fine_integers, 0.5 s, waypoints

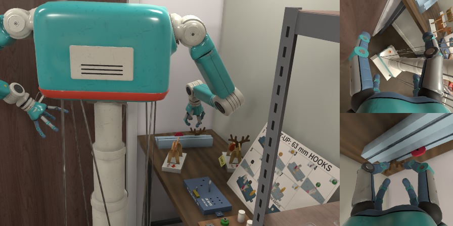R 427 -374 903, 39 -9 -92, 85 42 32, 45, tips 0 -29 123, 29 0 123, 0 29 123, -29 0 123. L 254 267 944, 23 -68 -70, 25 -66 71, 126, tips 0 73 123, 73 0 123, 0 -73 123, -73 0 123. Base. Camera -1166 -149 1519, 94 -6 -34, -5 -100 4
42745,-37441,90342,14972,23075,2007,4479,0,-2891,12289,2884,0,12297,0,2928,12279,-2948,0,12258,25366,26712,94417,23173,4071,1478,12610,0,7273,12311,7281,0,12308,0,-7281,12307,-7280,0,12308,0,0,0

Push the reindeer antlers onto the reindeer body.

48581,-40330,87429,10303,29065,226,4521,0,-2947,12262,2936,0,12314,0,2959,12287,-2963,0,12253,25342,26711,94419,23175,4076,1461,12610,0,7274,12311,7281,0,12307,0,-7282,12307,-7282,0,12307,0,0,-4
